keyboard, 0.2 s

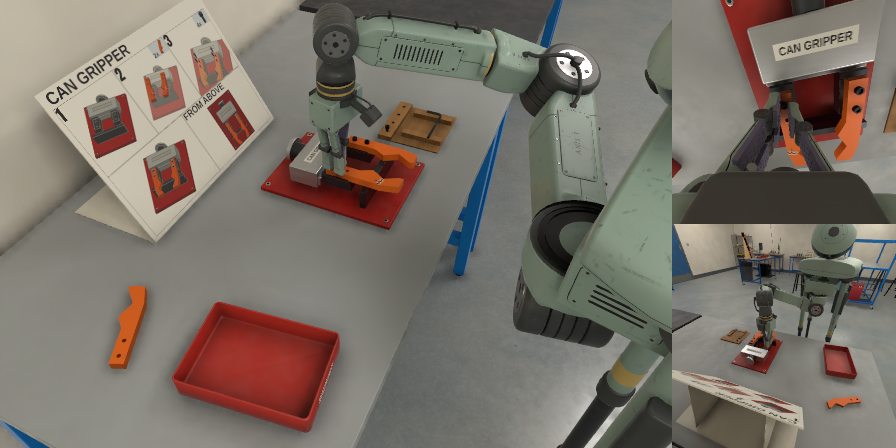R -9 630 789, 0 100 0, 61 0 80, 9. Base. Camera 712, -1 71 70, 100 2 0

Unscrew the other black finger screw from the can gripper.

> d2 w3 q26 x2
